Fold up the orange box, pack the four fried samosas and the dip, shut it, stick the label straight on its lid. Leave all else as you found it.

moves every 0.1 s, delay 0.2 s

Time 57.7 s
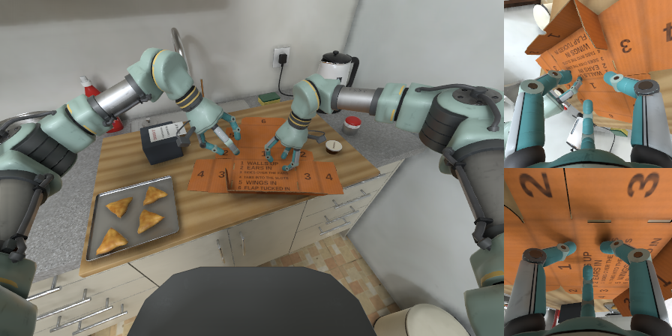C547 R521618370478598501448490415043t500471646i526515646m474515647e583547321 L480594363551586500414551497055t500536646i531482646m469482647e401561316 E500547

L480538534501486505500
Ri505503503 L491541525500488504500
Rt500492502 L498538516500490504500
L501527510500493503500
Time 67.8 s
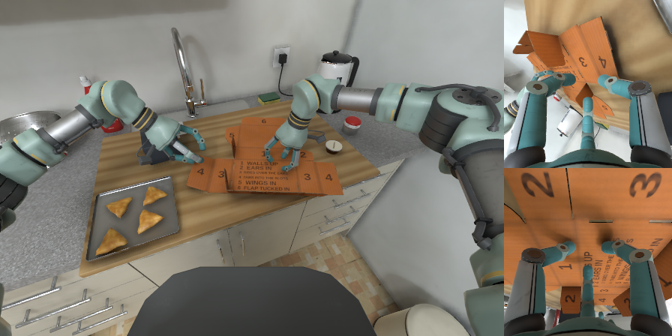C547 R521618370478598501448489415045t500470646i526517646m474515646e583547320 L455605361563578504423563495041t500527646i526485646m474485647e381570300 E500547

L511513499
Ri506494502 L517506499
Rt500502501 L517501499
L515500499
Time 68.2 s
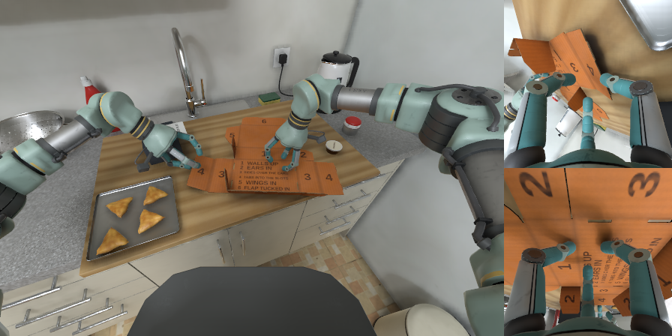C547 R521618370478598501448489415044t500470646i526515646m474515646e583547321 L454611361564577504424564495043t500530647i526485646m474485647e381573299 E500547

Rt500501501 Lt500494499
Lt500492498
Ri504498502 Lt500490498
Rt500499500 Lt500488498
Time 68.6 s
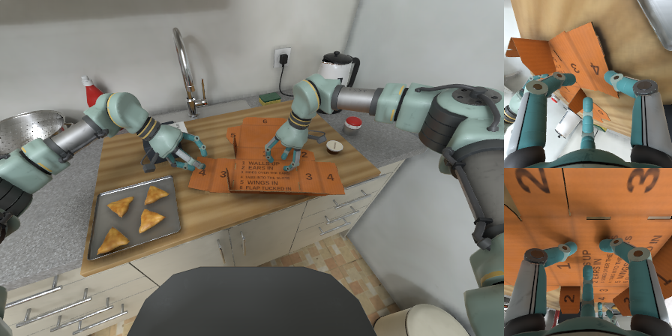C547 R521618370478598501448489415042t500472647i528512646m474515646e584547321 L457611362563578505423563495048t500537648i526485646m474485647e383573300 E500547

Rt500498500i503499502 L507500499t500487498
L501501499t500486497
Ri503500502 L495501499499500498500t500486497
Rt500498501i502501503 L490502499499500499500t500487497
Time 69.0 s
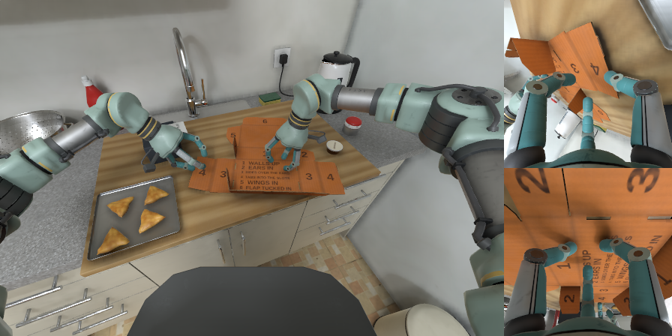C547 R521618370478598501448489415043t500472646i528512646m474515646e584547321 L457611362563578505422563495047t500536647i526485646m474485647e383573300 E500547

Rt500497501 L487502499499500500500
Rt500496501i503501503 L488505500500500503500t500496499
Ri504501503 L492508500500500504500t500504501
Rt500495501i504502503 L499509500500500504500t500508502
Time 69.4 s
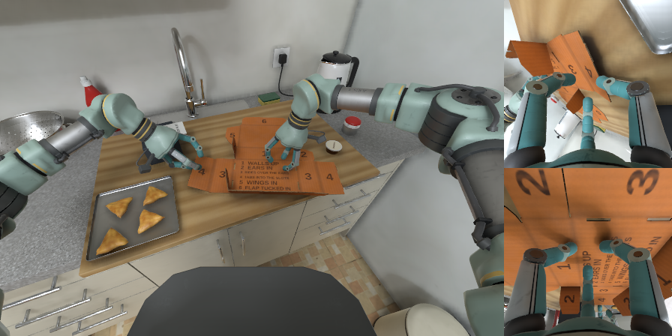C547 R521618370478598500448489415042t500473646i526513646m474515646e583547321 L453612361563578504423563495038t500522645i526485646m474485647e380573298 E500547

Rt500495502 L503506500499500503500t500508502
Rt500495502i504503503 L504503500
Rt500494502
Ri504504503 Lt500501500
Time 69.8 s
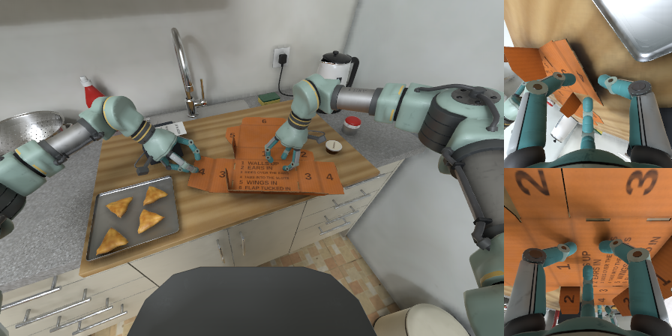C547 R521618370478598500448489415042t500472646i526513646m474515646e583547321 L451615361560580504420560494041t500527646i526485646m474485647e380573299 E500547

hold
Rt500493502i504505503
Ri505505503 L502500500
L508500500
Rt500492502i505506503 L514499499
L517498499500500499500
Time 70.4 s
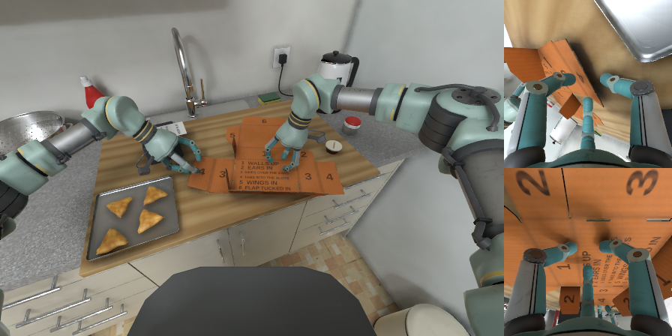C547 R521618370478598500448489415042t500472646i526513646m474515646e583547321 L451615361559581504420559494043t500530646i526485646m474485647e381573299 E500547

Ri505507503 L515496499501500497500
Rt500492502 L511493500501499495500
L508492500500499495500
Rt500491502 L505493500500500496500
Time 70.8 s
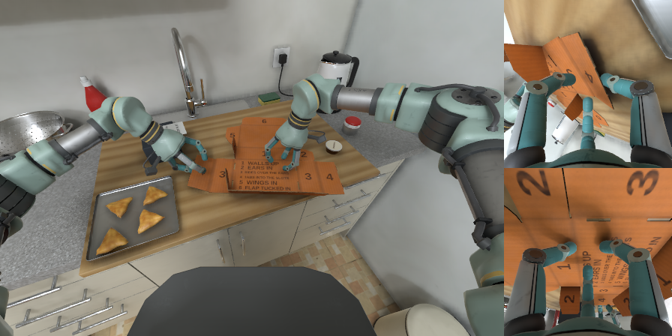C547 R521618370478598500448489415042t500472646i526514646m474515646e583547321 L457614361561579504421561495043t500530646i526485646m474485647e382574300 E500547

Ri505507503
Ri505508504
Rt500492503
hold
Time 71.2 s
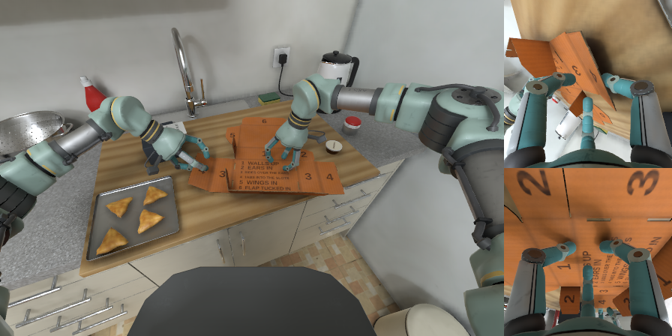C547 R521618370478598501448489415043t500470646i526514646m474515646e583547321 L458612361564577504424564495043t500530646i526485646m474485647e382575300 E500547

L501499500t500496500i497502500m504502500
Ri505509503 L504497499500500501500i496503500m504503500
L507495499500500503500t500496500m504503500
Rt500492502 L510495499500500507500t500495500i496502500m504503500
L510497500499500510500t500500501i496502500m504502500
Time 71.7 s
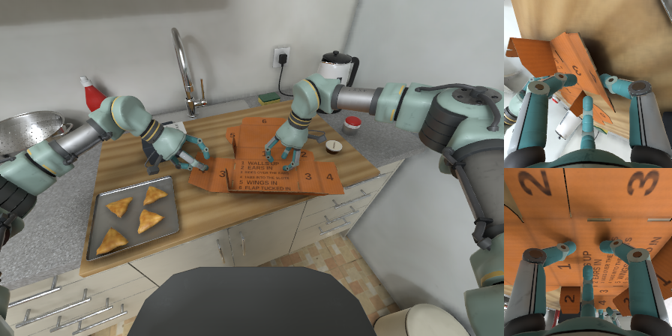C547 R521618370478598501448489415043t500471647i526514647m474515646e583547321 L459612361564577504423564494037t500527646i523487646m477487647e382575300 E500547

Ri505509503 L510498500499500512500t500501500i496502500m505502500
L509499500499500512500i496502500m505502500
L508498499499500511500i496502500m504503500
Ri505510503 L506499499499500511500i496503500m504503500
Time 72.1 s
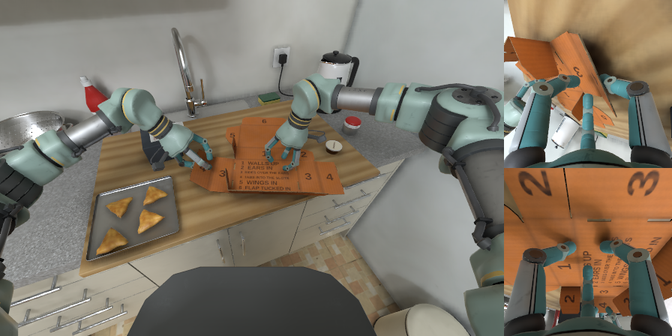C547 R521618370478598501448489415043t500471647i526514647m474515646e583547321 L462611361554584504416554494030t500527647i519489646m482489647e385571304 E500547

Rt500492501 L503499499499500511500i496503500m504503500
L502500500499500511500i496503500m505502500
Ri506510503 L500500500499500510500i496502500m505502500
L499501500499500509500i496502500m505503500
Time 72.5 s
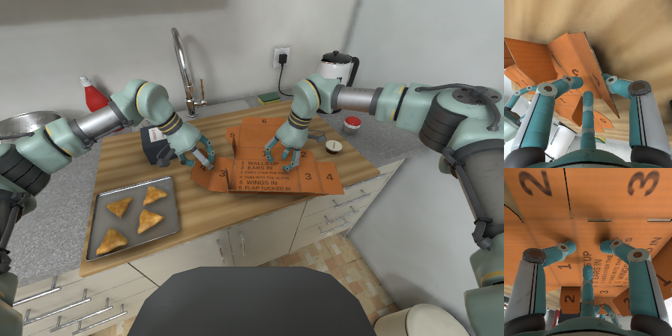C547 R521618370478598501448489415044t500470646i526515647m474515646e583547321 L463611360542591503409542493023t500527647i515492647m486492647e390567308 E500547

Rt500494502 L497501500500500507500i495502500m505503500
Rt500495502 L497501499500500504500i495503500m505503500
L498500499500500502500i495503500m505503500
Li495503500
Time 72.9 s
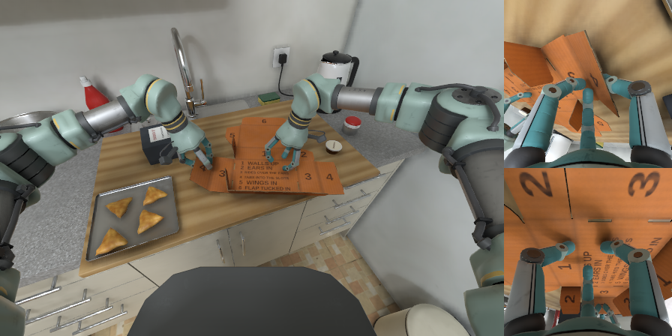C547 R521618370478598501448489415044t500469646i526515647m474515646e583547320 L462612360532595502405532493016t500527647i510494647m492495647e392563311 E500547

Rt500495502 Lt500498500i498501499m502501499
Lt500492498i491505495m509505494
Rt500496502 Lt500485495i482510488m519510487
Lt500479490i475514480m526514479
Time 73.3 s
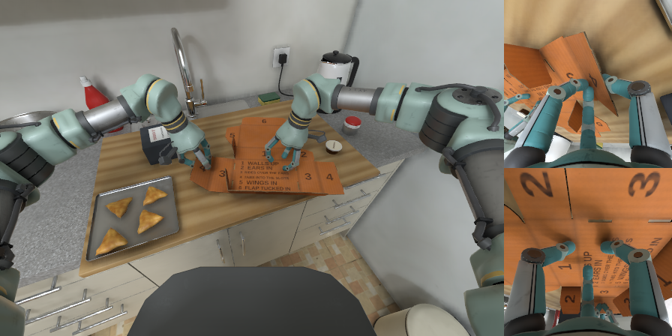C547 R521618370478598501448489415044t500470646i526516647m474515646e583547320 L462612360531595502405531493011t500526647i507496647m494497648e393562311 E500547

Li475512479m526512479
Ri507508503 Lt500485492i474511480m527513479
Ri507507503
Lt500487494
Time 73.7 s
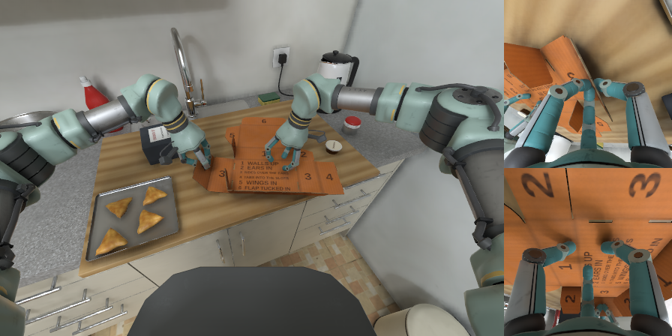C547 R521618370478598501448490415044t500470647i526516647m474515646e583547320 L462612360531595502405531493001t500516643i505501645m495500646e392562311 E500547

hold
Ri507506503
L505494500499500506500t500487493m527513478
L514487500499500514500i473511480
L524481500498500524500
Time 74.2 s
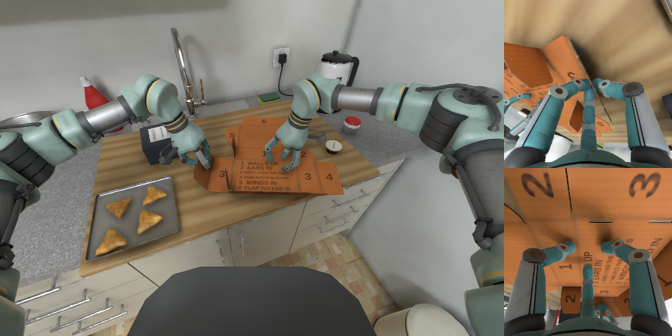C547 R521618370478598501448490415044t500470647i526516647m474515646e583547320 L462612360531595502405531493001t500515644i506501645m496500646e392563311 E500547

Rt500496501i507506503 L530481500498500531500t500487493
L535483499498500533500
Ri507506503 L537485499498500533500
L536487499498500528500
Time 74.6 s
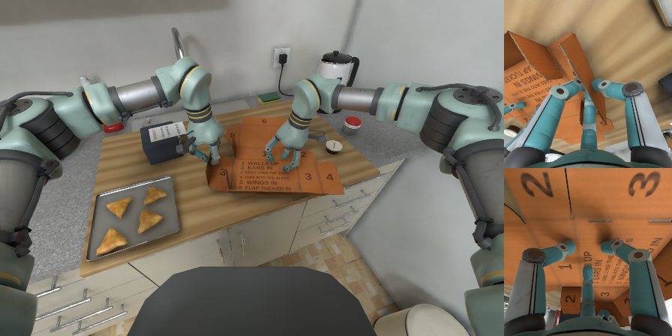C547 R521618370479598501448490415044t500470647i526516647m474515646e583547320 L470607360502600499400502493001t500515643i505502645m496502646e407551319 E500547

Ri507505503 L534490499499500523500
L530494499499500516500
Rt500497501 L525498499500500510500
Ri508505503 L516500500500500505500
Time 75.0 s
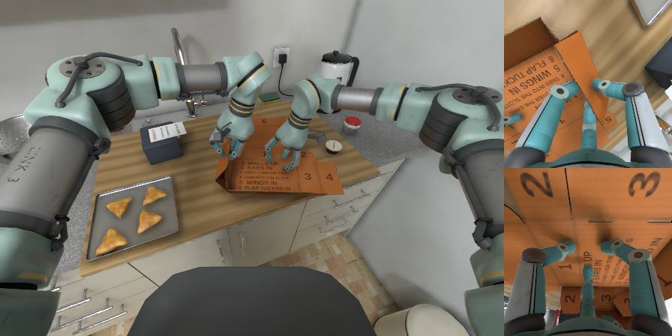C547 R521618370478598501448490415044t500470646i526516647m474515646e583547321 L481602360469595498405469493001t500515643i505503646m496502646e436538325 E500547

L507502500500500501500m528512478
L490502501500500488500
L472501501501500472500t500488494
L457502501502499459500
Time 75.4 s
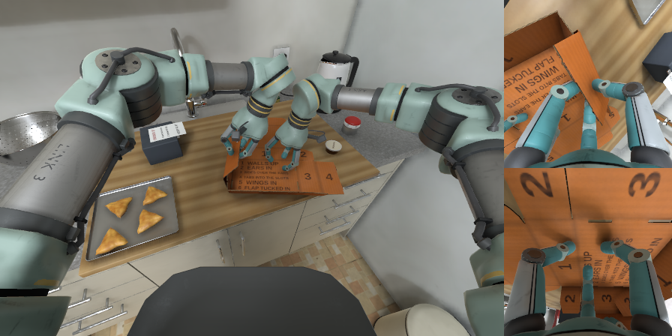C547 R521618370478598501448489415044t500470646i526516646m474515646e582547321 L486601360462592498408462494001t500515643i505503646m496502646e449536325 E500547

L452506501503499454500
Rt500498501 L461507501503499462500
L478505500502499477500
Ri508505503 L493501500
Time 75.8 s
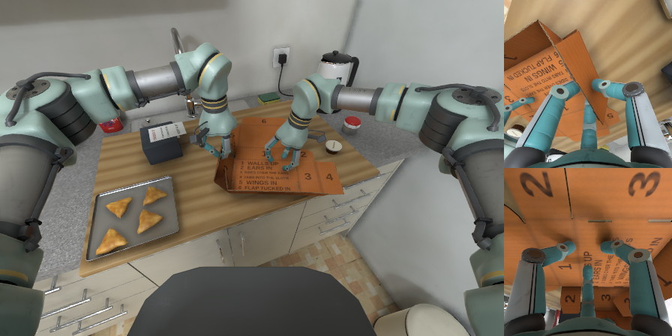C547 R521618370478598501448489415044t500470646i526515646m474515646e583547321 L474602360507600500400507493001t500515643i506503646m496502646e417545322 E500547

hold
hold
hold
Ri508504503
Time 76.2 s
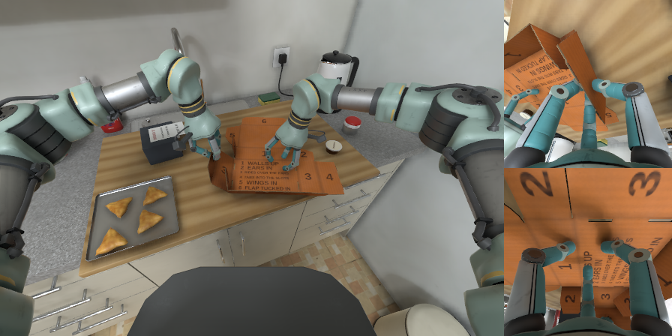C547 R521618370478598501448489415044t500470646i526516646m474515646e583547320 L471602360521598501402521493001t500515643i506503646m496502646e403553317 E500547

Rt500491501i514508502m495503500 Lt500494497i485505491m515506490
Rt500490501i515508502 Lt500501500i499500500m501500500
Rt500489501i516509502 Lt500501500i501499500m499499500
Rt500489502i516510503 Lt500502500i502499500m498499500
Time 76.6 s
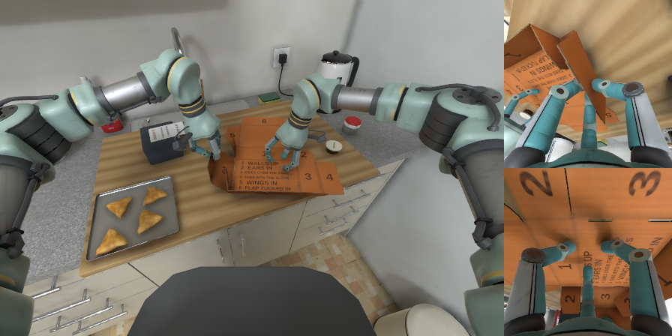C547 R521618370478598501448489415046t500469646i527515646m472516647e583547320 L471602360521598501402521493001t500515643i506503646m496502646e403553317 E500547

Rt500489502i516510503 Lt500503500i502498499m497499499
Rt500489502i517511503 Lt500510501i509493499m490494499
Ri517512503 Lt500521502i518486500m480486500
Rt500489502i518512503 Lt500521503i517486501m482486501
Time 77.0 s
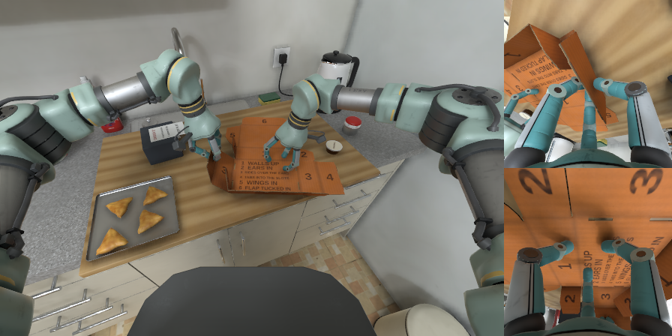C547 R521618370478598501448490415051t500467645i528515645m469518647e583547320 L471602360521598501402521493007t500519643i509501646m493500646e403553317 E500547

Ri517512503 Lt500513502
Rt500494502i509506503m501499500 Lt500502501i505495500
Rt500503500i495497500m507496498 Lt500496500m498498500
Rt500511498i485491497m514492496 Lt500493500i500499500
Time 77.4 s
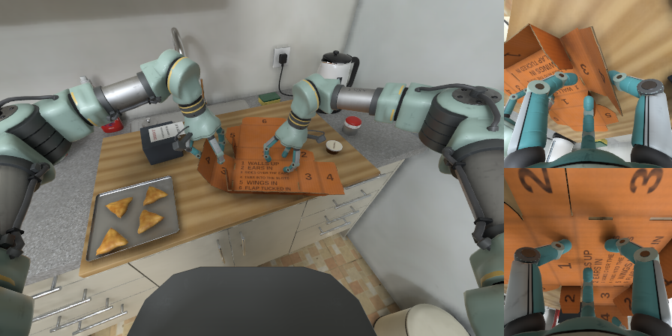C547 R520618370478598501448489415057t500463646i533519646m469518647e583547320 L471602360521598501402521493048t500540646i525487647m475487647e403553317 E500547

Rt500517495i477486492m521488491 Li500499500m500499500
Ri481487494m515492494
Rt500505499i495496498m503499499
Rt500484506i517509506m482511507
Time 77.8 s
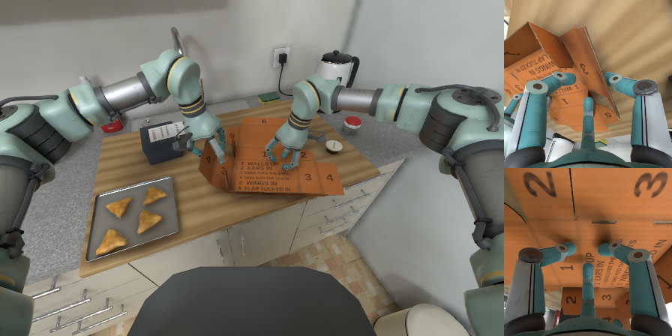C547 R521619370478598502448490415026t500475642i517510642m485509641e583547320 L471603360521598501402521493045t500533646i526486646m474486647e403553317 E500547

Rt500479508m481511507
Rt500477507i515509505
Rt500477506i514508504
Rt500477505i513508504
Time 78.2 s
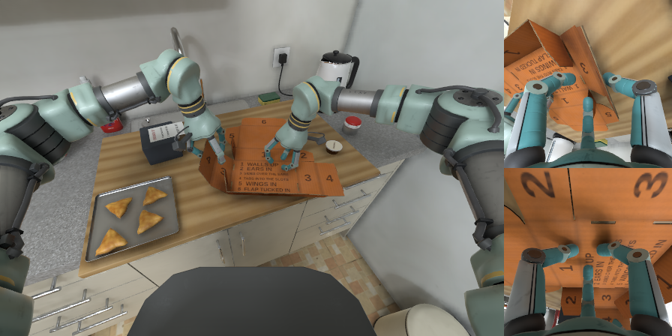C547 R520619369478597502448490415039t500474643i522513643m473516646e584548320 L471602360521598501402521493045t500533646i526485646m474485647e403553317 E500547

Rt500478505i513508504 Lt500497500
Rt500478504i512508503
Rt500479503i512507503 Lt500498500
Rt500480503
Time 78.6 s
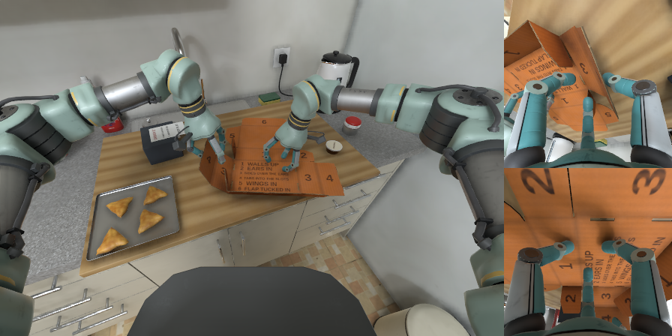C547 R520618370478597502448490415052t500467646i528517646m469518647e583547320 L471602360521598501402521493044t500531646i526485646m474485647e403553318 E500547

Ri511506503 L501489500501503500500
L501472499501507500500
R505502497500497501500 L511461498503517500500
R509486495502491503500t500488501 L529465497506530500500
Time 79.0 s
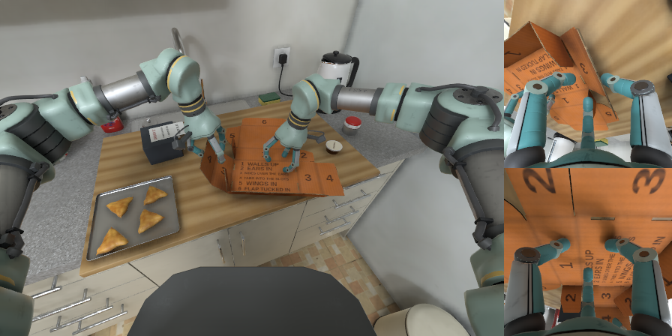C547 R520618370478598502448490415059t500460647i532519646m469518647e583547321 L471601360521598501402521495043t500530646i526485646m474485647e403553318 E500547

R514467491505485504500t500491501i507503502 L547476496508541500500
R516448486508481506500t500505499i501499500 L557485494510545500500
R518445473510478506500t500513498i494496498 L556497492510547499500
R519456458510477505500t500514498i492495498 L548514492510547499500
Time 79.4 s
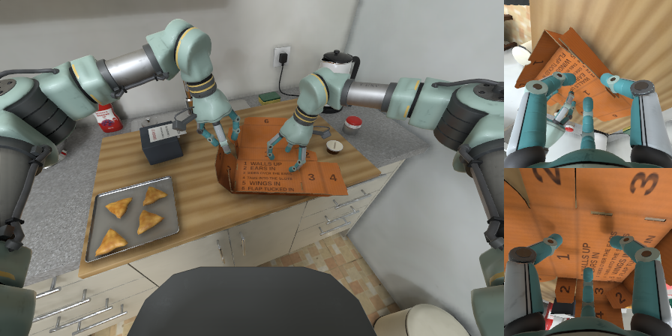C547 R523611367475597503459492409073t500448649i540523649m469518647e587545317 L482589358521598500408520534043t500530646i526485646m474485647e409544318 E500547

R518471445510477505500 L533533494509542499500
R517484439509478504500 L516550497507534499500
R516492438509478505500t500502500i498499500 L504558499505523499500
R516498438509477505500 L499557500503512499500
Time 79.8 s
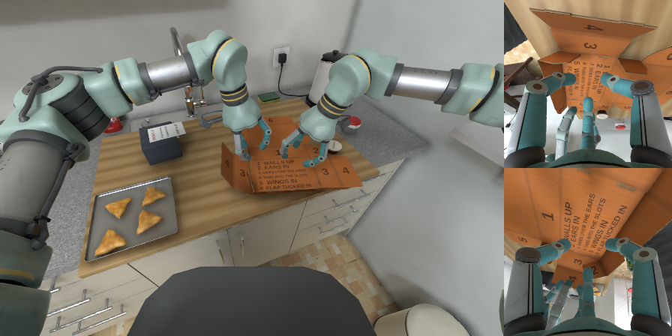C547 R529597353467594508487503401057t500463647i533519647m469518647e603537308 L497596357522598499441514579043t500530646i526485646m474485647e422544323 E500547

R513509445509478505500 L498548499
R509524460508480504500e523517477 L499537498
R503534478507483503500 L499524498500500500500
R500535492505486502500 L499513499
